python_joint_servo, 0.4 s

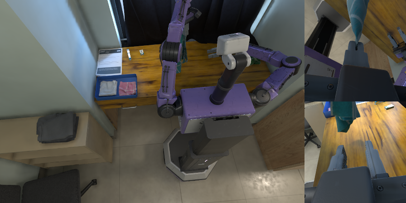R joints 105 59 58 96 18 -59 -87, 531 -131 197, 6 96 -26, 100 -6 0, 36. L joints 152 -5 19 57 52 -127 99, 507 78 431, -17 -13 -98, 55 -83 2, 2. Torso joints 667. Base. Camera -342 318 1179, 47 0 -88, -8 -100 -4
right.servo_j([1.828, 1.029, 1.016, 1.668, 0.319, -1.036, -1.524])
right.gripper.move(0.036)
left.servo_j([2.661, -0.096, 0.326, 0.994, 0.905, -2.224, 1.730])
left.gripper.move(0.002)
torso.move(0.667)
base.move(0.000, 0.000, 0.000)

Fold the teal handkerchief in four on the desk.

right.servo_j([1.807, 1.026, 1.030, 1.687, 0.335, -0.993, -1.561])
left.servo_j([2.671, -0.058, 0.295, 1.037, 1.002, -2.183, 1.970])
left.gripper.move(0.000)
